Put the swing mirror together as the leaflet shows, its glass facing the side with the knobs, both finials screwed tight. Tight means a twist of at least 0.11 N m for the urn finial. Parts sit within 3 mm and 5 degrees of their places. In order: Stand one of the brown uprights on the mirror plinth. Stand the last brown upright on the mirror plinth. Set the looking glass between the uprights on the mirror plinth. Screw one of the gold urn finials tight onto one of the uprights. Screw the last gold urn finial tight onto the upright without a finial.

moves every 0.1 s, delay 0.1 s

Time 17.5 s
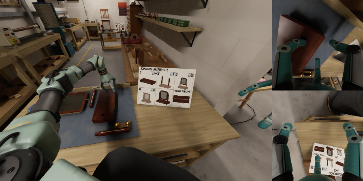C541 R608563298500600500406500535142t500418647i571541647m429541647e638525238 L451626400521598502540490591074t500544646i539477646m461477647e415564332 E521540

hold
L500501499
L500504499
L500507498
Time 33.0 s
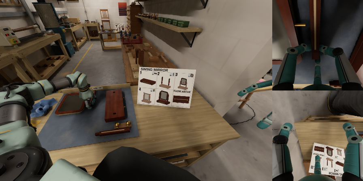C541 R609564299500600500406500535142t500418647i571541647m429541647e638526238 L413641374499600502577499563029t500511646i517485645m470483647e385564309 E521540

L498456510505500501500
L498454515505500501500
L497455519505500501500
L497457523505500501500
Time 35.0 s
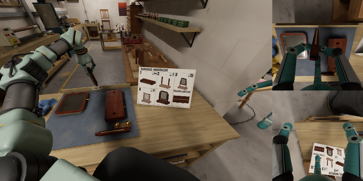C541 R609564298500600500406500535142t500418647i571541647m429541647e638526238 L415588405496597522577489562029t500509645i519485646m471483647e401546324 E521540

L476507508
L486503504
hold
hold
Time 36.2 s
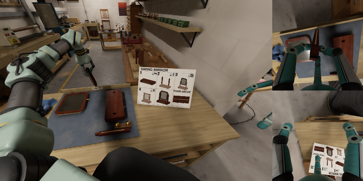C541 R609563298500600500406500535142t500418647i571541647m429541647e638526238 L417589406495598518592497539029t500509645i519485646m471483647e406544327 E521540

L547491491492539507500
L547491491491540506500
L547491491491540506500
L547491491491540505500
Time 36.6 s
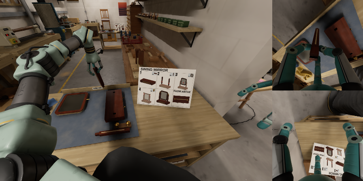C541 R608564298500600500406500535142t500418647i571541647m429541647e638525238 L433587403494599510599507492029t500509645i519485646m471483647e415540331 E521540

L547492490491539504500
L545493491491538503500
L538497492493532502500
L530500493494526501500
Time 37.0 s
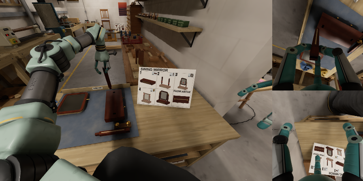C541 R608564298500600500406500535142t500418647i571541647m429541647e638525238 L449585401492600502585508448029t500509645i519485646m471483647e426536334 E521540

L518503495496516500500
L510504496498509500500
L503503498
hold
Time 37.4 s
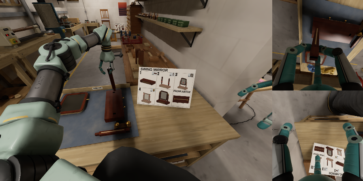C541 R608564298500600500406500535142t500418647i571541647m429541647e638525238 L453586400492600500577506436029t500509645i519485646m471483647e429536335 E521540

hold
L500499498
hold
hold
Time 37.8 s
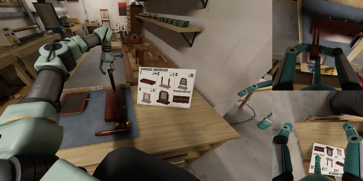C541 R608564298500600500406500535142t500418647i571541647m429541647e638525238 L454587400492600500576506436029t500509645i519485646m471483647e429536335 E521540

L499500498
L499501498500501501500
L499503497499501502500
L499505497
L499505497499500502500
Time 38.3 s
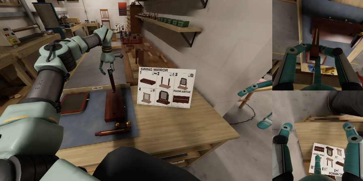C541 R608564298500600500406500535142t500418647i571541647m429541647e638526238 L453588400491600500576507435029t500509645i519485646m471483647e429536335 E521540

hold
L499501498
hold
hold
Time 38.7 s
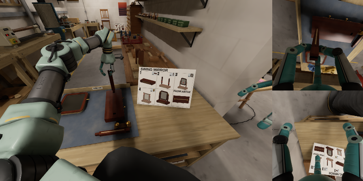C541 R608564298500600500406500535142t500418647i571541647m429541647e638526238 L453589400489599499576508435029t500509645i519485646m471483647e429537336 E521540

hold
hold
hold
hold
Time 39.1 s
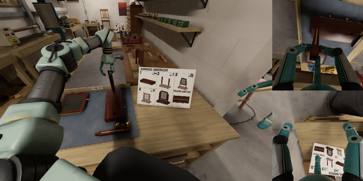C541 R608564298500600500406500535142t500418647i571541647m429541647e638525238 L453589400489599499576507435029t500509645i519485646m471483647e429537336 E521540

L499499497
hold
hold
hold
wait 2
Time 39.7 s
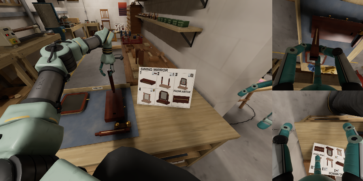C541 R608564298500600500406500535142t500418647i571541647m429541647e638525238 L453590399489599499576507435029t500509645i519485646m471483647e429537336 E521540

L499500498
L498501498
L498503498
L499504498
L500505498
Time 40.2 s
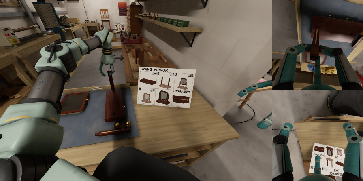C541 R608564298500600500406500535142t500418647i571541647m429541647e638526238 L452591399489599499576507435029t500509645i519485646m471483647e428538336 E521540

L500505498
L500505499
L499505499
L499505498
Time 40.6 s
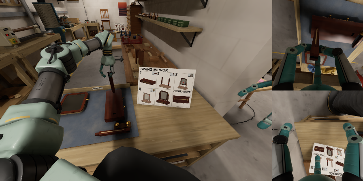C541 R608564298500600500406500535142t500418647i571541647m429541647e638526238 L453593399489599499576507435029t500509645i519485646m471483647e428539336 E521540

L500505498
L500505498
L500504498
L500504498
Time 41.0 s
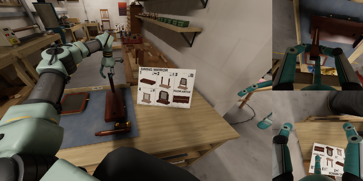C541 R608564298500600500406500535142t500418647i571541647m429541647e638526238 L453595399489599499576507435029t500509645i519485646m471483647e428540336 E521540

L500504498
L500505498
L500504498
hold
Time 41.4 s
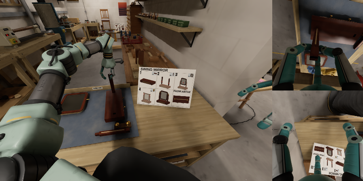C541 R608564298500600500406500535142t500418647i571541647m429541647e638525238 L453597399489599499576507435029t500509645i519485646m471483647e427541336 E521540

L500498498
L499498499
hold
hold
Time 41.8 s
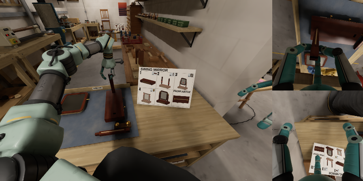C541 R608564298500600500406500535142t500418647i571541647m429541647e638526238 L453597399489599499576507435029t500509645i519485646m471483647e427541336 E521540

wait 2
Lt500494497i492509496
Lt500498499i497503499
Lt500501500i501500500m499500500
Lt500502500i502499500m498499500
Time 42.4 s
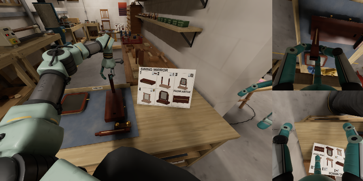C541 R608564298500600500406500535142t500418647i571541647m429541647e638526238 L453597399489599499576507435030t500509646i520484646m471483647e427541336 E521540

Lt500503500i502499500m496498500
Lt500504500i503498500m496497500
Lt500522500i511496500m491494499
Lt500528501i517493501m486492500
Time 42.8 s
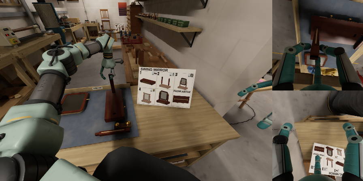C541 R608564298500600500406500535142t500418647i571541647m429541647e638526238 L453597399489599499576507435043t500518646i525482646m465480647e427541336 E521540

Li513496500m490494499
Lt500511500i506499500m497498500
L500498498i500501500m503501500
L500495498m505503500
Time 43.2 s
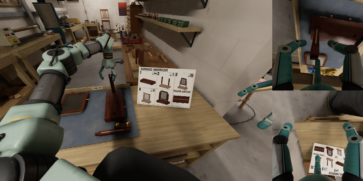C541 R608564298500600500406500535142t500418647i571541647m429541647e638526238 L453597399489599499576507435072t500541646i537479647m457475647e427541336 E521540

L500490498m506503500
L500481498m505503500
L499473497
L499464493
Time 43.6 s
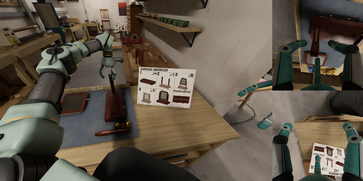C541 R608564298500600500406500535142t500418647i571541647m429541647e638526238 L453592399489599499576507435068t500541646i536479647m463479647e428538336 E521540

L498459486500500499500
L497458474500500498500
L496460462500500497500
L495464452500500496500
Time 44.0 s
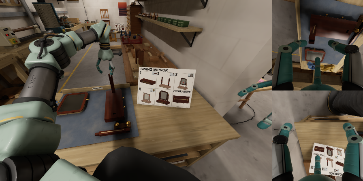C541 R608564298500600500406500535142t500418647i571541647m429541647e638525238 L452580394491600499576507435067t500541646i536479647m464479647e425532333 E521540

L494466447500500495500
L494469448500500494500
L495472452500500495500
L497479462500500496500
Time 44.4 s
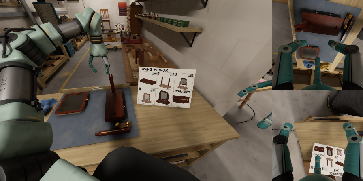C541 R609563298500600500406500535142t500418647i571541647m429541647e638526238 L451569377497600500576503435067t500541646i536479647m464479647e410527325 E521540

L498485473
L499492485
L500495493
hold
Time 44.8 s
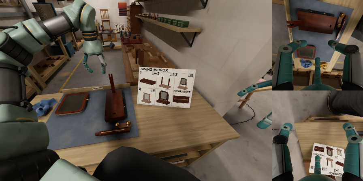C541 R609564299500600500406500535142t500418647i571541647m429541647e638526238 L450564368499600501576501435067t500541646i536479647m464479647e403525320 E521540

hold
hold
B500501501
B497507507
B491519518
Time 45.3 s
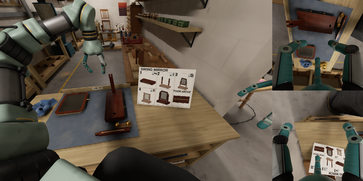C541 R608564299500600500406500535142t500418647i571541647m429541647e638526238 L450564368499600500576501435067t500541646i536479647m464479647e403525320 E521540

L496500499500500499500 B484533530
B478545540
B474553548
B473556551
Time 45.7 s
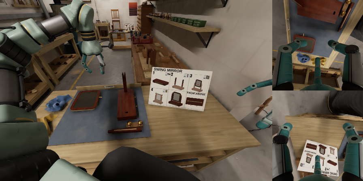C541 R607563298500600500406500535142t500418647i571541647m429541647e636525238 L449564368499600500576500435067t500541646i536479647m464479647e400526318 E521540

B473554550
B476548545
B480539538
B487528526
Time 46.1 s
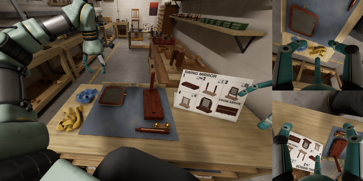C541 R610563298501600500406501535142t500418647i571541647m429541647e640526237 L451564368500600500576500435067t500541646i536479647m464479647e406525319 E521540

B494514513
B498509508
B497516514
B495530525
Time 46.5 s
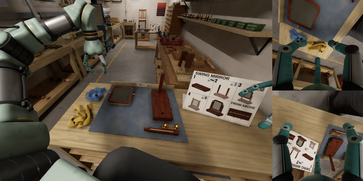C541 R609565299499600500406499535142t500418647i571541647m429541647e636526238 L451563369499600500576501435067t500541646i536479647m464479647e402525320 E521540

B493542535
B491552543
B489558548
B488559549
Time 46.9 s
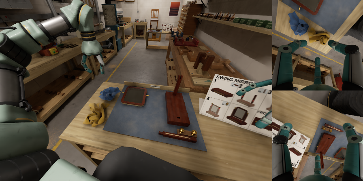C541 R607563299500600500406500535142t500418647i571541647m429541647e640525236 L449564368500600500576500435067t500541646i536479647m464479647e406526320 E521540

B489555546
B491547540
B493537531
B496525521
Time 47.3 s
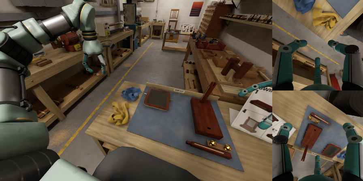C541 R609563298501600500406501535142t500418647i571541647m429541647e642526235 L451564368500600500576500435067t500541646i536479647m464479647e408525320 E521540

hold
hold
hold
hold
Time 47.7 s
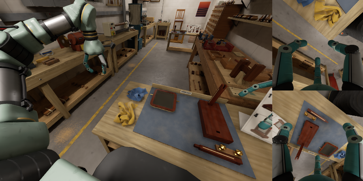C541 R610564298500600500406500535142t500418647i571541647m429541647e638526237 L451564368499600500576500435067t500541646i536479647m464479647e404525320 E521540

hold
hold
hold
hold
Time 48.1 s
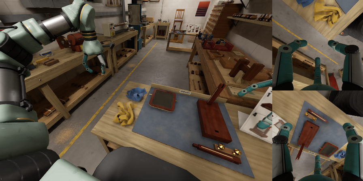C541 R609563298500600500406500535142t500418647i571541647m429541647e638526238 L450564368500600500576500435067t500541646i536479647m464479647e403525319 E521540

hold
hold
hold
hold
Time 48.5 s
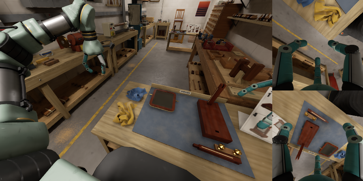C541 R608564299500600500406500535142t500418647i571541647m429541647e638526238 L450564368500600500576500435067t500541646i536479647m464479647e403525319 E521540

R501505497t500504500i497498500m503498500
R503514495t500512500i490494500m510494500
R507530492t500512500i490494500m510494500
R511543489t500510499i491495499m509495499
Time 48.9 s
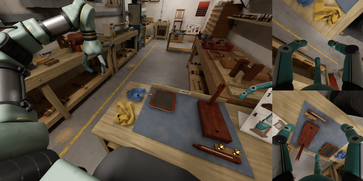C541 R610568297500600500406500535127t500429647i562536647m438536647e640529237 L450564368500600500576500435067t500541646i536479647m464479647e403525319 E521540

R514555486t500506500i491495500m509495500
R516561484500501500500t500505500i490495500m510495500
R516564482t500505500i490494500m510494500
R516565482t500506500i490494500m510494500
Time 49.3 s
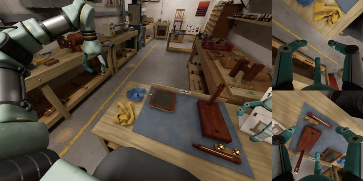C541 R614586294500600500407500536108t500436647i552530647m448530647e643538232 L450564368500600500576500435067t500541646i536479647m464479647e403525319 E521540

R516565483t500507500i490494500m510494500
R516566483t500508500i490494500m510494500
R516566483501501500500t500509500i490494500m510494500
R515565483t500509500i490494500m510494500
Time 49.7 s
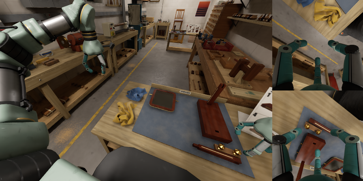C541 R621612287500600499407500536080t500446647i539522647m461522647e646553222 L450564368500600500576500435067t500541646i536479647m464479647e403525320 E521540

R515560484t500509500i491495500m509495500
R513554486t500511500i495497500m505497500
R510542489t500512500i496498500m504498500e500512493
R507529492t500501500
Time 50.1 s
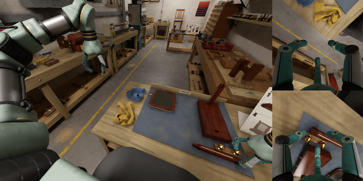C541 R625632283500600500407500537059t500459647i531518647m469518647e647561217 L450564368500600500576500435067t500541646i536479647m464479647e403525320 E521540

R503514495t500508498i487493496m513493496
R501505497t500504500i499500500m501500500
Rt500509498i492496497m508496497
Rt500501501i506503502m494503502
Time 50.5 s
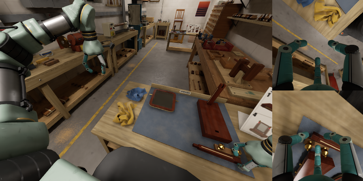C541 R626636282500600500407500537045t500466646i525515645m475515645e647562216 L450564368500600500576500435067t500541646i536479647m464479647e403525320 E521540

hold
hold
R499502500
R499506500i501501500
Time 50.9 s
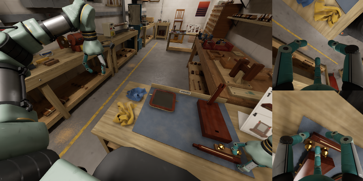C541 R626637282500600500407500537052t500465647i529517647m471517647e647562216 L450564368500600500576500435067t500541646i536479647m464479647e403525320 E521540

R499513499
R499516498
R498517496
R497515494
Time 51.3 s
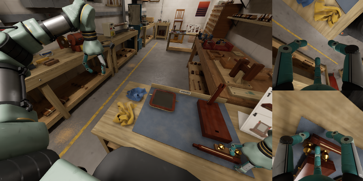C541 R626641282500600500407500537053t500465647i530517647m470517647e647563216 L450564368500600500576500435067t500541646i536479647m464479647e403525320 E521540

R497511493
R498507494
R499503496
hold
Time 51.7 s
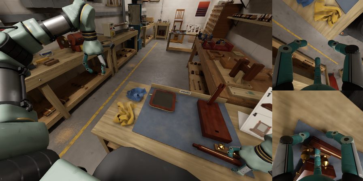C541 R626645280500600500407500537053t500465647i530517647m470517647e647565216 L450564368500600500576500435067t500541646i536479647m464479647e403525320 E521540

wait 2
Ri496497502m505498502
Ri490494497m511494497
Ri490494497
Ri490494496m510494496
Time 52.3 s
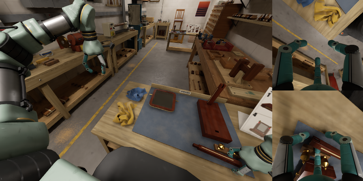C541 R625645280500600500407500537047t500465647i526515648m474515648e647565216 L450564368500600500576500435067t500541646i536479647m464479647e403525320 E521540

Ri490494496m510494496
Ri491495496m509495496
Ri491495496m510495495
Ri490496495m510496495
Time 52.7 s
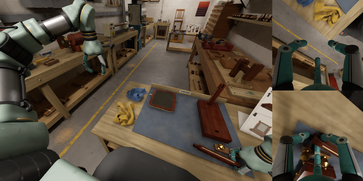C541 R625645280500600500407500537031t500465647i516508643m484508643e647565216 L450564368500600500576500435067t500541646i536479647m464479647e403525320 E521540

Ri490497495m510497495
Rm510499496
Ri490499496
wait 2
R498493499499501500500
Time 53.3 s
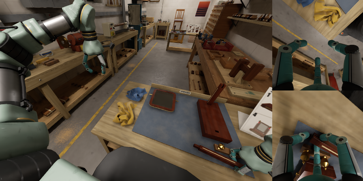C541 R625645280500600500407500537030t500465647i516506643m484506643e646565216 L450564368500600500576500435067t500541646i536479647m464479647e403525320 E521540

R497487500
R496476501500502500500
R494468502500503500500
R491459503500504500500
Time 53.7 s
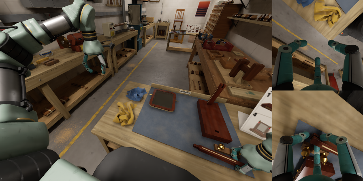C541 R625641280500600500408500538030t500465647i516506643m484506643e647564216 L450564368500600500576500435067t500541646i536479647m464479647e403525320 E521540

R488456505
R484455507500502500500
R481456508
R477457510
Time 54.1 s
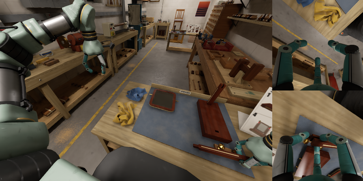C541 R620626282500600500409500542030t500465647i516506643m484506643e647560217 L450564368500600500576500435067t500541646i536479647m464479647e403525320 E521540

R474460511e497483525
R470463513
R467466514
R464470515
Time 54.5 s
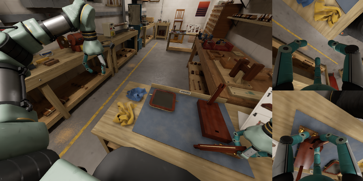C541 R610611287500600500409500542030t500465647i516506643m485506643e646553227 L450564368500600500576500435067t500541646i536479647m464479647e403525320 E521540

R463473516
R465473516
R469472514
R477468510
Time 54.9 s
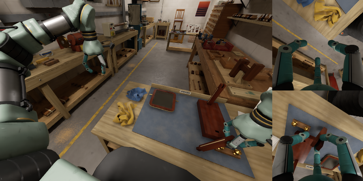C541 R599603292500600499409501542030t500465647i516506642m485506643e644550236 L450564368500600500576500435067t500541646i536479647m464479647e403525319 E521540

R485467505
R493470502
R497476500
R499486499
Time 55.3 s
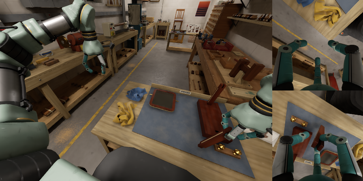C541 R594592294500600500409500542029t500465647i516506643m485506643e641543243 L450564368500600500576500435067t500541646i536479647m464479647e403525319 E521540

hold
hold
hold
R505495502
